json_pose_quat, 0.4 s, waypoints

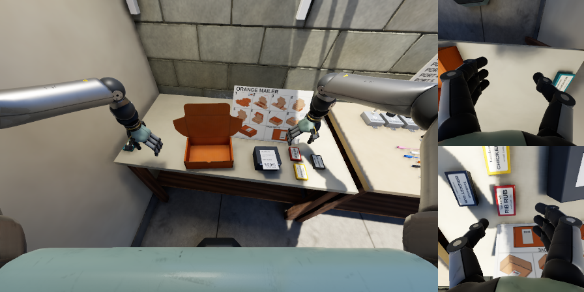R 618 -416 918, -3 -1 -100, 12 99 -2, 82, tips 0 -51 145, 23 49 147, 0 49 147, -23 49 147. L 558 342 931, 0 -1 -100, 15 99 -1, 81, tips 0 50 145, 23 -48 147, 0 -49 147, -23 -49 147. Base. Head 0 52. Camera 132 0 1494, 62 0 -79, 0 -100 0
{"right": {"position": [0.618, -0.416, 0.918], "rotation": [0.013, -0.061, -0.998, 0.008], "gripper": 0.082, "thumb": [0.000, -0.051, 0.145], "index": [0.023, 0.049, 0.147], "middle": [0.000, 0.049, 0.147], "ring": [-0.023, 0.049, 0.147]}, "left": {"position": [0.558, 0.342, 0.931], "rotation": [0.001, -0.076, -0.997, 0.005], "gripper": 0.081, "thumb": [0.000, 0.050, 0.145], "index": [0.023, -0.048, 0.147], "middle": [0.000, -0.049, 0.147], "ring": [-0.023, -0.049, 0.147]}, "base": [0.000, 0.000, 0.000], "head": [0.000, 0.902]}

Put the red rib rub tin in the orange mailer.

{"right": {"position": [0.615, -0.433, 0.893], "rotation": [0.015, -0.061, -0.998, 0.012], "index": [0.023, 0.050, 0.147], "ring": [-0.023, 0.050, 0.147]}, "left": {"position": [0.557, 0.342, 0.930], "gripper": 0.082, "index": [0.023, -0.049, 0.147]}}
